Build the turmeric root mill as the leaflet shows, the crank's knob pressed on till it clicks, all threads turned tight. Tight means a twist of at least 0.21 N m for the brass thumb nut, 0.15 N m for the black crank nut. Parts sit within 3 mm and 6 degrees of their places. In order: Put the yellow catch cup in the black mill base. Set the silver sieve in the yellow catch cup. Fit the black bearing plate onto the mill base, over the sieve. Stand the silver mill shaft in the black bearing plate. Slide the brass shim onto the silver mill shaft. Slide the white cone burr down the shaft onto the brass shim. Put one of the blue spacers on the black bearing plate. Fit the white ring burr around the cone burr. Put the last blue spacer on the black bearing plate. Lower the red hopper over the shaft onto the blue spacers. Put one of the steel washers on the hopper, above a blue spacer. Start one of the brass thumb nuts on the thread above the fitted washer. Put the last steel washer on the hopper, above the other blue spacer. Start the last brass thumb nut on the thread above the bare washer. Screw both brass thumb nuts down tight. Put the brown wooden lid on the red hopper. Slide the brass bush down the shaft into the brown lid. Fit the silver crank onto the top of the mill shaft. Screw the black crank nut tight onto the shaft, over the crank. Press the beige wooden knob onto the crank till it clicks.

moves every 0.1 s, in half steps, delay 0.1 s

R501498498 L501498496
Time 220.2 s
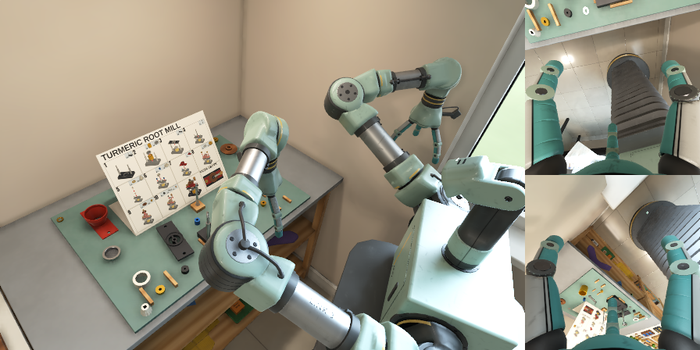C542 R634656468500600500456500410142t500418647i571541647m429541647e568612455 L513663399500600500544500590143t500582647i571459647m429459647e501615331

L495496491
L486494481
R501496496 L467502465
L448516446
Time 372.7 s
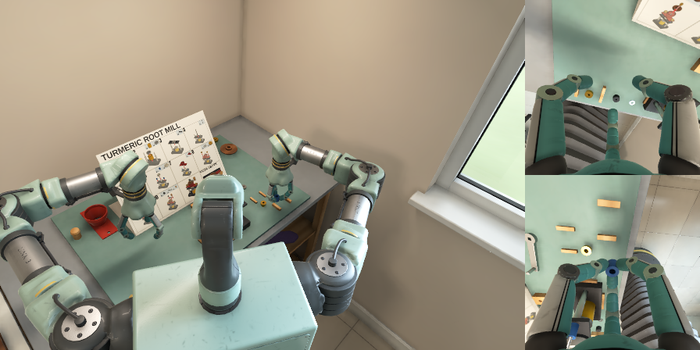C542 R534721470501600501534500406014t500485646i513507646m487507646e587658425 L431706417500600500496500600066t500541646i535480646m464480647e376651375

hold
hold
hold
hold
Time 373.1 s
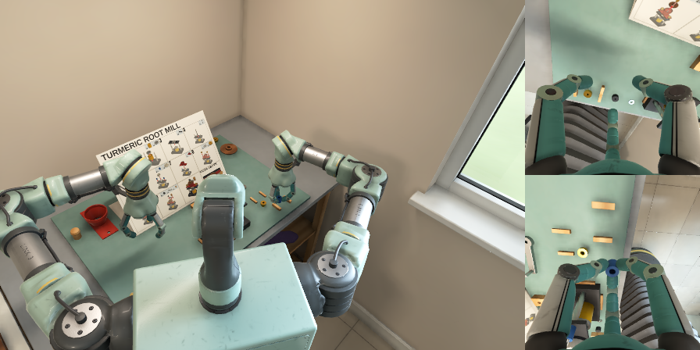C542 R535722470500600500533500406014t500485646i513507646m487507646e588658422 L433706417500600500496500600066t500541646i535480646m464480647e375651377

Ri488493494
hold
hold
hold
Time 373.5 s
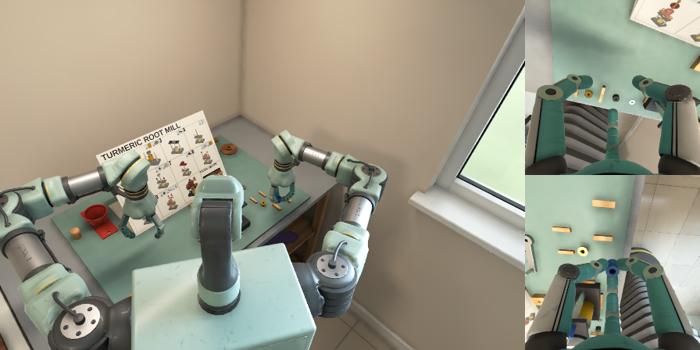C542 R535721469501600501534500406014t500485646i513507646m487507646e588658422 L432706417500600500496500600066t500541646i535480646m464480647e375651376

R496482495 L492490500t500503500i503498500m498498500
R487464489 L478482502t500511500i510494500m491494500
R465438479 L450486508t500512500i510494500m490494500
R443424468500504500500 L425498513t500508500
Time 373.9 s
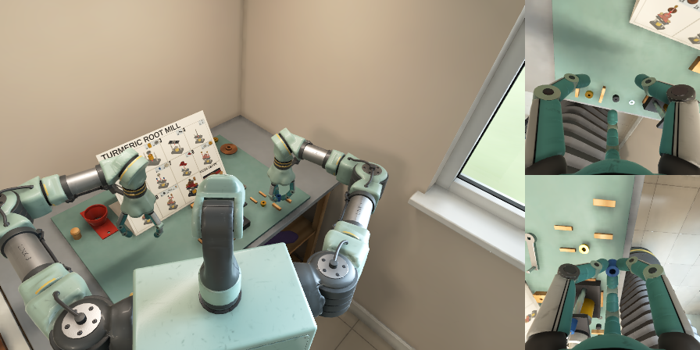C542 R534718469501600501533500406014t500485646i513507646m487507646e588657423 L430705418500600500496500600079t500548646i541476646m460477647e374650376

R419408454500518500500 L398514520500498500500
R401402445500532500500 L381522527
R391398437500536500500 L375530541
R386400434500534500500 L376534555500498500500
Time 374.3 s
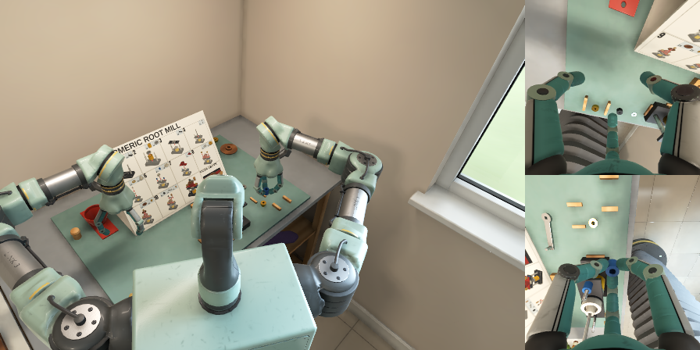C542 R520703461501600501522501402014t500485646i513507646m487507646e582650425 L412707422500600500496500600090t500552646i545474646m454474647e368649368

R386400434498530501500 L385536572
R386402434498530501500 L392538582501496502500
R384408435499536502500 L405538591
R383424431499540502500 L417536596502498501500
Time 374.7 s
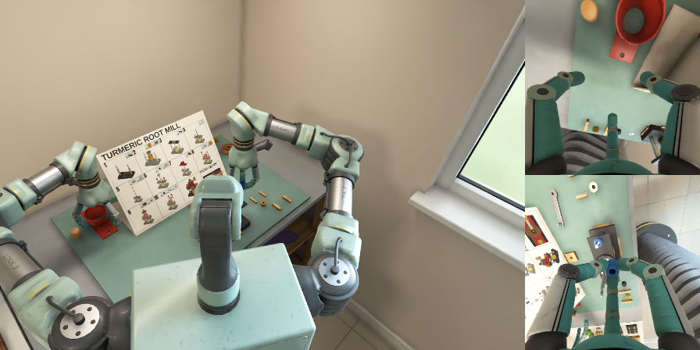C542 R499686449501600500503500400014t500485646i513507646m487507646e568641429 L392714434500600499494501600090t500553646i545474646m454474647e367651367

R383468431499536502500 L433532587502498501500
R390514435500526500500e393528511 L446526575
R421562454 L466518555
R455584471 L478510539
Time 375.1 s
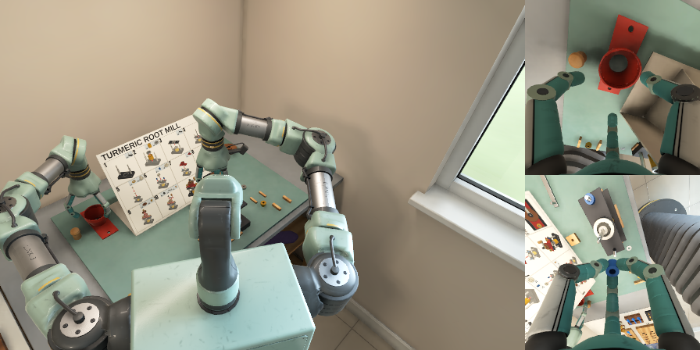C542 R479682438501600500483500401014t500485646i513507646m487507646e549637431 L379720449500600499493501600090t500553646i545474646m454474647e376654377

R486578487
R500558494 L502498506
R503528497
R503512497
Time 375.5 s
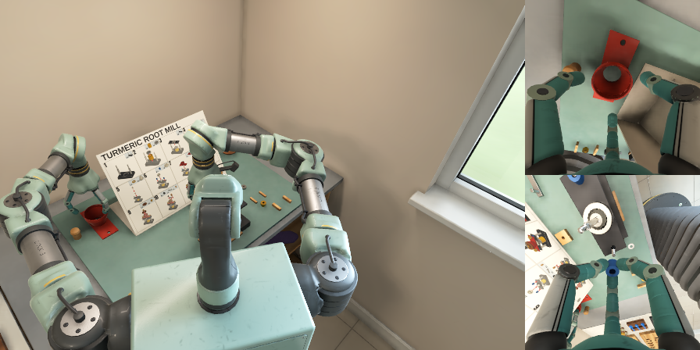C542 R475694436501600500482500402014t500485646i513507646m487507646e544648432 L377721453500600500493500600090t500553646i545474646m454474647e381655382

hold
L501498498
hold
hold
